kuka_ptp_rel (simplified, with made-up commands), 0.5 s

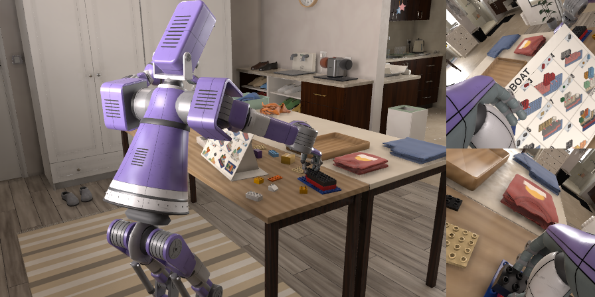R joints 80 48 -70 81 31 -70 80, 606 -334 845, 2 1 -100, 78 -63 1, 25, tips 15 27 124, 24 67 125, 6 67 125, -10 44 55. L joints 115 45 -73 66 106 -77 -38, 610 223 1113, 0 0 -100, -51 86 0, 46, tips 15 -17 124, 23 -78 125, 6 -78 125, -10 -41 66. Torso joints 451. Base. Camera -1073 -834 1498, 83 47 -30, 48 -88 -3

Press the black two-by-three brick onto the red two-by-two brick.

R: PTP_REL {A1 0.70, A2 0.66, A3 0.57, A4 1.38, A5 0.66, A6 -1.41, A7 -0.54}
R: GRIP(32.5)
R: SET_thumb({thumb_x -4.1, thumb_y -37.2, thumb_z 13.2})
R: SET_index({index_x 1.9, index_y 20.2, index_z 5.2})
R: SET_middle({middle_x 1.4, middle_y 18.4, middle_z 6.1})
L: PTP_REL {A1 -0.03, A2 0.16, A3 0.02, A4 0.25, A5 0.01, A6 0.04, A7 0.08}
L: GRIP(46.4)
